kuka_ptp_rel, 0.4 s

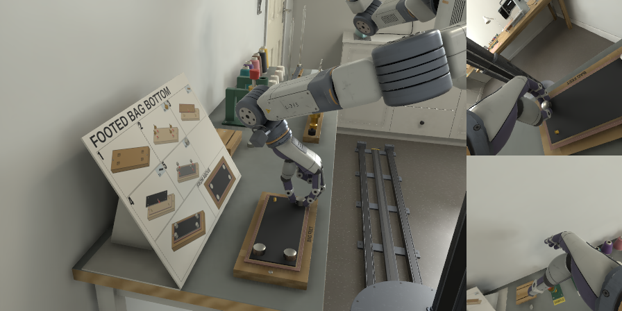R joints 39 64 4 117 -113 84 -91, 544 -362 459, 49 65 -57, 75 -65 -11, 96, tips 15 -12 123, 21 106 124, 4 106 125, -13 107 122, -28 104 102. L joints 79 36 -106 78 106 -96 -148, 472 251 42, 1 -1 -100, 99 -15 1, 14, tips 15 -33 124, 24 -62 125, 6 -63 125, -10 -43 56, -22 -42 51. Torso joints 783. Base. Camera 576 1036 515, 5 -90 -43, -100 -6 2

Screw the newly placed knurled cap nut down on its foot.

R: PTP_REL {A1 0.05, A2 -0.02, A3 -0.07, A4 -0.06, A5 -0.02, A6 -0.02, A7 -0.03}
L: PTP_REL {A1 0.28, A2 -0.99, A3 -0.52, A4 1.79, A5 -4.45, A6 -2.03, A7 -6.92}
L: GRIP(0.3)
L: SET_thumb({thumb_x -0.6, thumb_y 1.8, thumb_z 0.1})
L: SET_index({index_x -0.6, index_y -1.4, index_z 0.1})
L: SET_middle({middle_x 1.0, middle_y -1.3, middle_z 0.4})
